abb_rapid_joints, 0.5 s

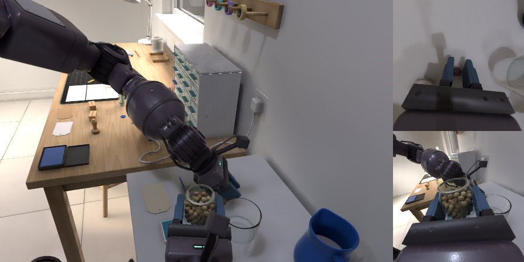R joints 6 8 -12 107 -83 55 -76, 494 -39 150, 31 94 13, 95 -31 -1, 55. L joints 53 43 -72 98 -159 52 65, 626 99 32, 62 -23 -75, -34 -94 0, 21. Torso joints 254. Camera 376 -355 507, 27 81 -52, 96 -29 5
T_ROB_R: MoveAbsJ [6.0,8.2,-11.7,107.4,-83.1,55.4,-76.2], vmax, fine, tool0;
T_ROB_R: g_MoveTo 54.6;
T_ROB_L: MoveAbsJ [52.8,42.9,-72.2,98.2,-159.3,51.6,64.5], vmax, fine, tool0;
T_ROB_L: g_MoveTo 20.8;
Set_torso [253.7];

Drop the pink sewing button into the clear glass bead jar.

T_ROB_R: MoveAbsJ [6.0,8.1,-11.7,107.2,-83.1,55.5,-76.3], vmax, fine, tool0;
T_ROB_R: g_MoveTo 45.4;
T_ROB_L: MoveAbsJ [60.8,49.7,-70.5,109.9,-147.2,56.0,58.9], vmax, fine, tool0;
T_ROB_L: g_MoveTo 18.1;
